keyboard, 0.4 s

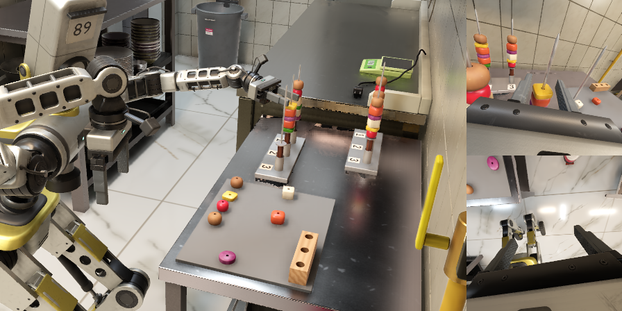R -203 536 902, 0 100 0, -14 0 -99, 110. L 202 607 1552, 79 10 -61, -61 0 -79, 46. Base. Camera 812, 2 46 89, 100 -5 0

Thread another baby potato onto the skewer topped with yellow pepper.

L> a9 r3 w7 i1 j2
